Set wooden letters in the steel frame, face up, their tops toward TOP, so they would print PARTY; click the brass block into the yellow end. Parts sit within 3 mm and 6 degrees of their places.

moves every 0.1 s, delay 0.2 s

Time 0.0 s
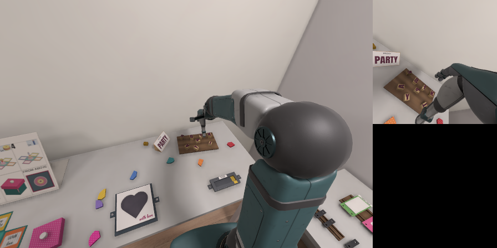C542 R520628384501600500486500599096t515488623i521606624m504606625e538535278 E492542

hold
Rm500498500
Ri498500500m500481499
Ri496500500m500456485
Ri495500500m501444462
Rm502457456
Ri498500500m502481467
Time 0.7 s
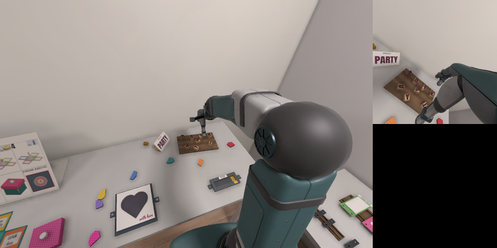C542 R520628384501600500486500599081t515488623i518606624m504563611e538535278 E492542

Rm501495486
Rm501498493
Rm500500495
R500499500
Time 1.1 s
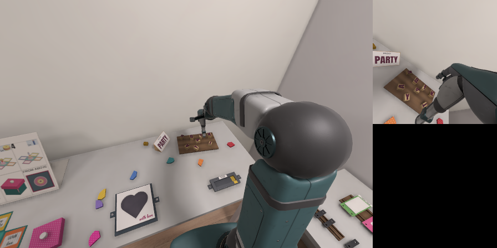C542 R520628384501600500486500599072t515488623i516605624m506543578e538535278 E492542

R500496500e500496500
R500491500e500491500
R500486500e500485500
R500482500e500481500
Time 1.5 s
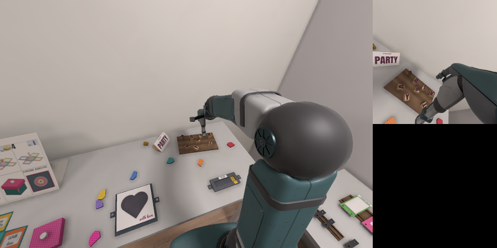C542 R520627384501600500486500599072t515488623i516605624m506544574e538535278 E492542

R500479500e500479500
R500475500e500478499
R500473500e500478498
R500475500e500478499
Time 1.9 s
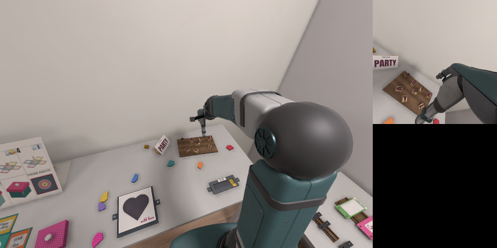C542 R520627384500600500486500599072t515488623i516605624m506544574e538535277 E492542

R500477500e500478499
R500478500e500478500
R500478500e500478500
R500479500e500478501
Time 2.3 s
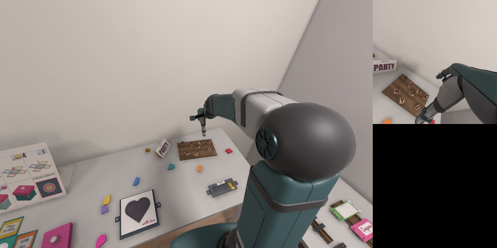C542 R520626384500600500486500599072t515488623i516605624m506544574e538535277 E492542

R500479500e500478501
R500478500e500478500
R500478500e500479500
R500479500e500479500
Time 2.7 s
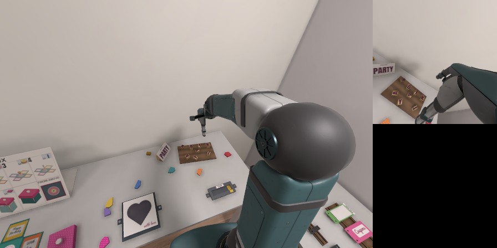C542 R520626384500600500486500599072t515488623i516605624m506544574e538535277 E492542

R500479500e500479500
R500479500e500479500
R501480500e500479501
R501479500e500479500
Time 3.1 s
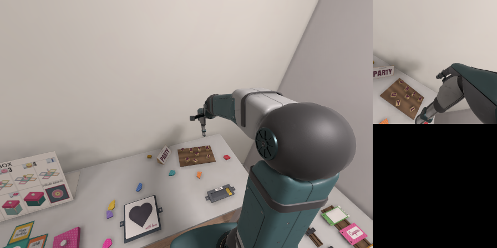C542 R520626384500600500486500599072t515488623i516605624m506544574e538535277 E492542

R500479500e500479500
R500479500e500479500
R500479500e500479500
R500479500e500479500
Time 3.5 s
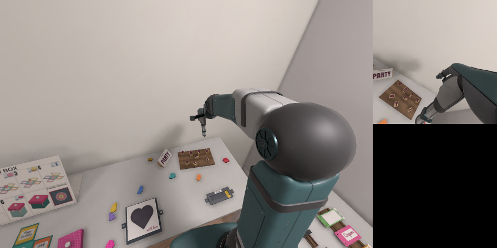C542 R520626384501600500486500599072t515488623i516605624m506544574e538535277 E492542

R500479500e500479500
R500479500e500479500
R500479500e500479500
R500479500e500479500
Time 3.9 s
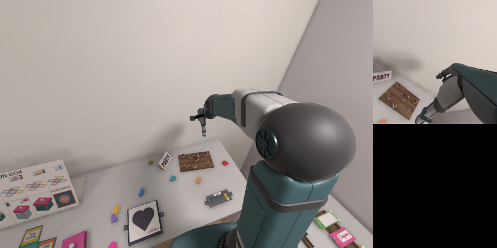C542 R520626384501600500486500599072t515488623i516605624m506544574e538535277 E492542

R500480500e500479501
R500480500e500479501
R500482500e500479502
R500485500e500480503
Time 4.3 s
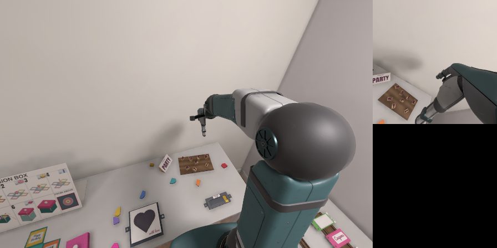C542 R520626384501600500486500599072t515488623i516605624m506544574e538535277 E492542

R500490500e500486502
R500495500e500493501
hold
hold
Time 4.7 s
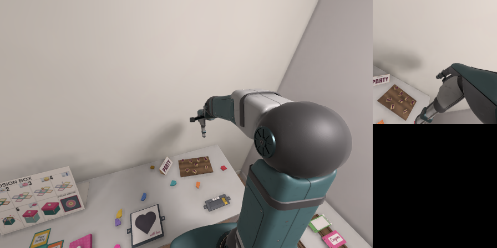C542 R520628384500600500486500599072t515488623i516605624m506544574e538535278 E492542

hold
B500500497
B500500489
B500500476
R501499500 B500500463
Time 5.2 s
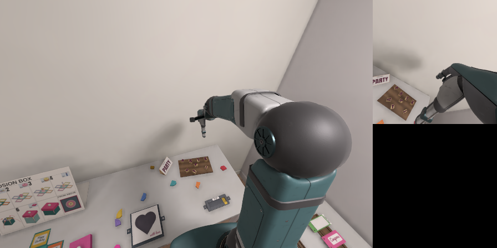C542 R520628384501600500486500599072t515488623i516605624m506544574e538535278 E492542

R502499500 B500500451
B500500441
R501500500 B500500433
B500500426
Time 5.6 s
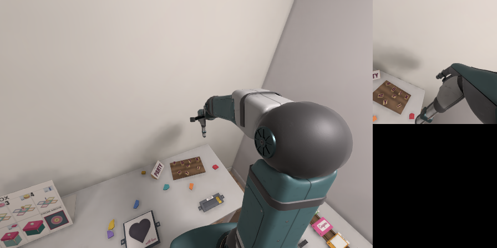C542 R521628384501600500486500599072t515488623i516605624m506544574e538535278 E492542

B500500422
B500500421
B500500421
B500500423
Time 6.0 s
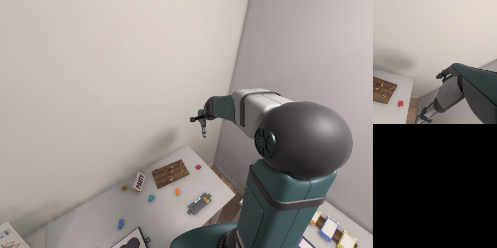C542 R521628384501600500486500599072t515488623i516605624m506544574e538535278 E492542

B500500427
B500500434
B500500443
B500500453
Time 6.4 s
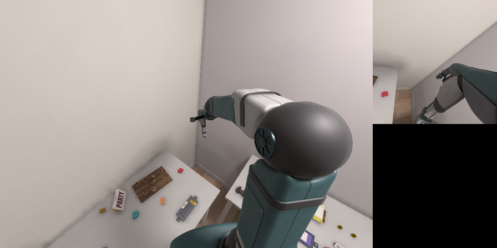C542 R521628384501600500486500599072t515488623i516605624m506544574e538535278 E492542

B500500465
R500500500 B500500477
R499500500 B501500490
B508500498
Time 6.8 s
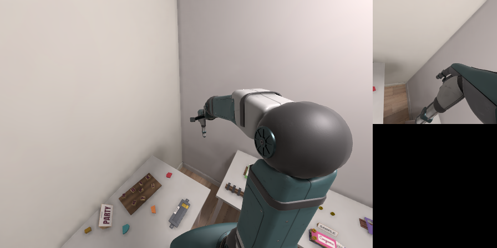C542 R521628384501600500486500599072t515488623i516605624m506544574e538535278 E492542

B522500501
B535500500
B539500500
B531500500
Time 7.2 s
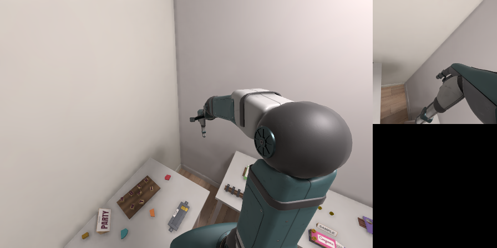C542 R520627384500600501486499599072t515488623i516605624m506544574e538535279 E492542

B516500500
hold
hold
hold
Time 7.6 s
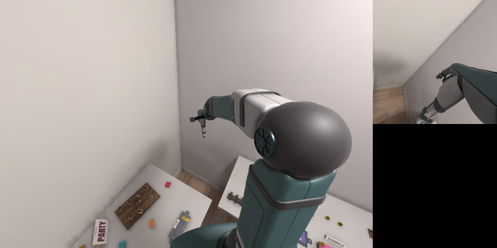C542 R520628384501600500486500599072t515488623i516605624m506544574e538535278 E492542

hold
hold
hold
R500499499
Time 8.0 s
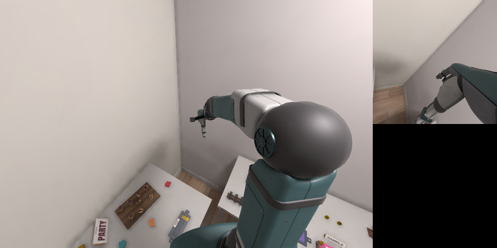C542 R520628384501600500486500599072t515488623i516605624m506544574e538535277 E492542

hold
hold
hold
E508506
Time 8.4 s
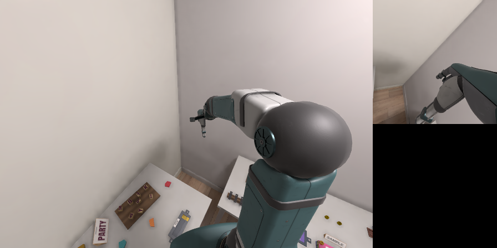C542 R520628384501600500486500599072t515488623i516605624m506544574e538535278 E492542

E532522
E565546
E596568
E614581
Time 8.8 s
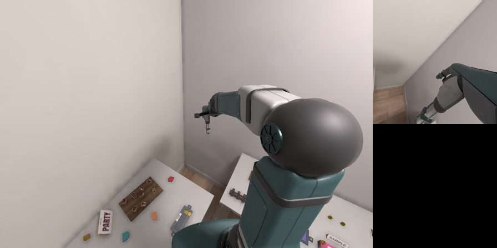C546 R537626382501600500496500600072t515488623i516605624m506544574e543533275 E498546

E613580
E594566
E560542
hold
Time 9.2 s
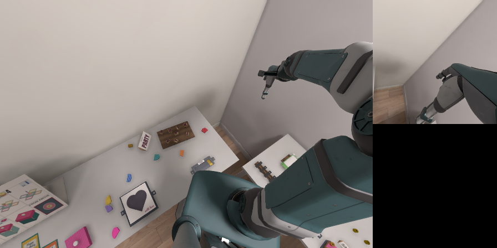C565 R603618356501600500541500591072t515488623i516605624m506544574e561525257 E525564

hold
hold
hold
hold
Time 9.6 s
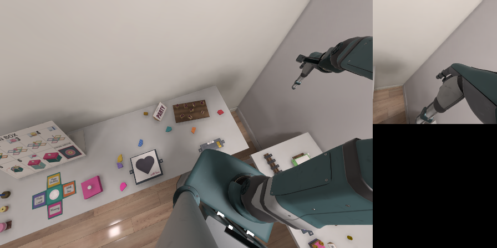C569 R616617346501600500551500586072t515488623i516605624m506544574e564524252 E531569

hold
R496503500500499500500t500505501i499495501
R490509501499497499500t500512501i499489501
R478521502499492498500t500513501i500488501
R465532503499488497500t500513500i500487500
R455541503499485496500t500512500i500487500
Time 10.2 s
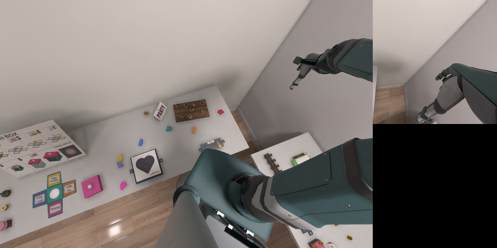C569 R611621347502600499546500589057t515498624i515595625m506544574e563524253 E531569

R450544504500483496500t500513500i500487500
R448546504500482496500t500514500i500487500
R448546504500482496500t500512500i500489500
R447546504500482496500t500509500i500495500
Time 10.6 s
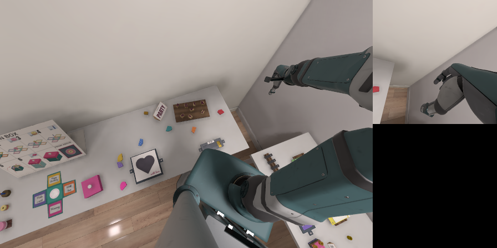C569 R592639348509600499524499597034t515513624i515580625m506544574e563526259 E531569

R447546504500481496500t500501500i500496500
R447547504500481495500t500502500
R446547504501481496500i500497500
R446547503501481496500t501509498i501490498m500500498
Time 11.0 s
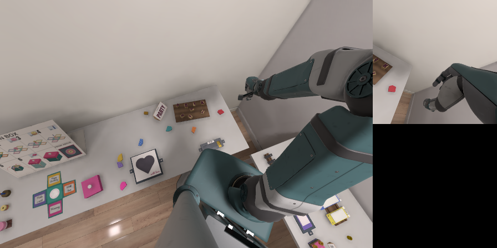C569 R572658349516599502497498600024t515520624i515573625m506544574e561531274 E531569

R446547503501481496500t500503500i500497500m500499500
R446546503501481496500t500499500i500502500m500500501
R446546503502481496500i499505501
R447547503502481496500
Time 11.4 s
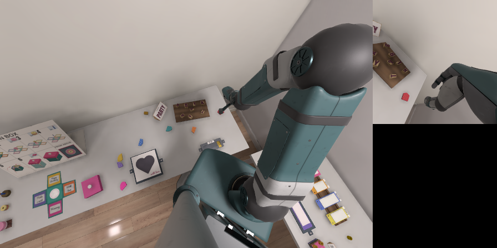C569 R551678350521597508470499595017t516524624i516569625m506543574e553542291 E531569

R447547503502481496500t500499500
R447547503502481496500
R447547502503482496500
R447548502503483496500
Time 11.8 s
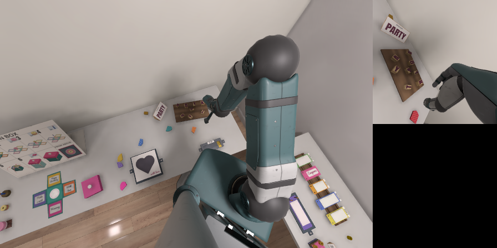C569 R531697351524596516446500584021t515521624i515572625m506544574e540559305 E531569

R450549502503484497500
R459549501502487497500
R471545501502491498500
R483532500501495499500
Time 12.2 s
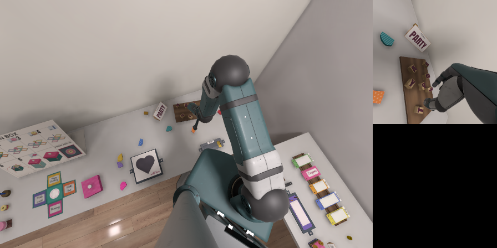C569 R512717352525594525428501570021t515521624i515572625m506544574e526579311 E531569

R492518500
hold
hold
hold
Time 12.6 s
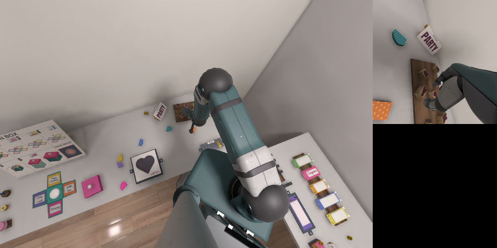C569 R508726353525593527425501566021t515521624i515572625m506544574e522588313 E531569

R500500499
R500501500
R500503501501500500500
R500507502
R500513502
R500517502t500505500i500495500
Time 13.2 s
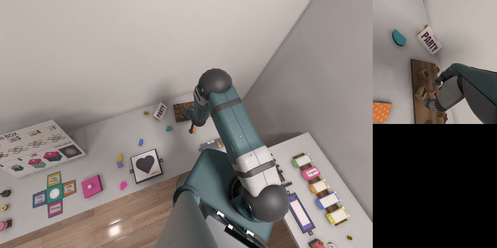C569 R507727353524593528425500566021t515521624i515572625m506544574e522590313 E531569

R500516501
R500510501i500495500
R500504500t500504500i500495500
Ri500495500
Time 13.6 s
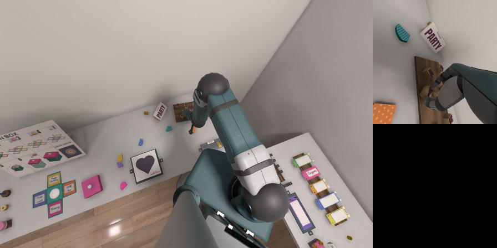C569 R507734353524593527425500566016t515525624i515568625m506544574e522596314 E531569

Rt500501500i500498500
Rt500504499i501495498m500500498
Rt500508498i501491497m500500497
Rt500510498i501490497m500500497
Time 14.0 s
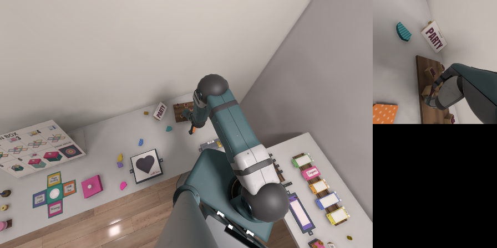C569 R507734354524593528425500566014t515526624i515566626m506544574e522596314 E531569

Rt501511498m500500497
R500494500m500500497
R500486499m500500497
R501472497i502490498m500500497
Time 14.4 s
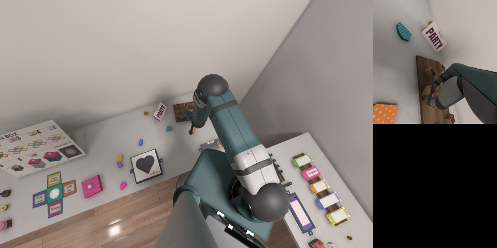C569 R507733353524593528425500566013t515527624i515565625m506544570e522595314 E531569

R504462492500501501500
R512466479499505503500m500500497
R520477464498509506500
R527489450497511508500i501490497m500500497
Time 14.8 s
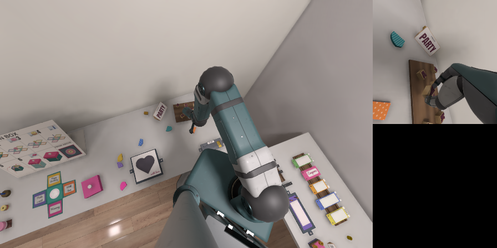C569 R509720349523594527427499568012t515527624i516565626m506544567e524582311 E531569

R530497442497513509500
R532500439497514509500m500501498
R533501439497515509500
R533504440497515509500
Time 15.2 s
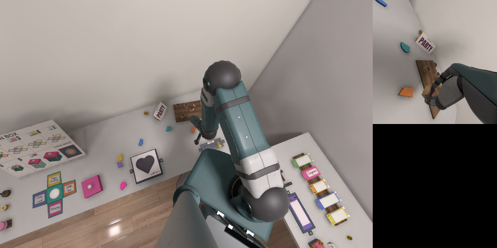C569 R521717327515597520441493580013t515527624i516565625m506544564e527581312 E531569

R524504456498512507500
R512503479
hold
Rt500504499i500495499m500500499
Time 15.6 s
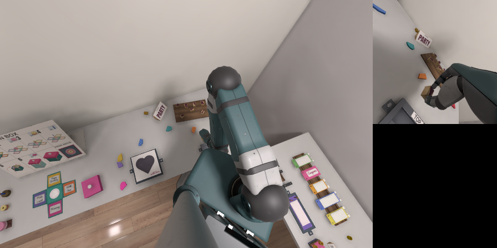C569 R530718309509599515455490589002t516534623i517558623m506545563e529590316 E531569

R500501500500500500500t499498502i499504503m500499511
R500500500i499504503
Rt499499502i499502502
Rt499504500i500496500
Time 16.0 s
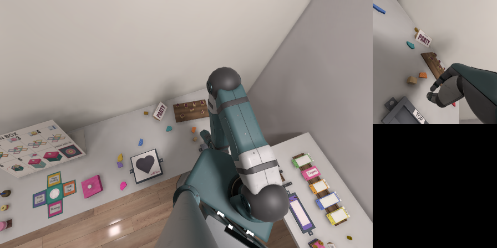C569 R530719309509599515455490589001t516535624i516559625m507543571e530591316 E531569

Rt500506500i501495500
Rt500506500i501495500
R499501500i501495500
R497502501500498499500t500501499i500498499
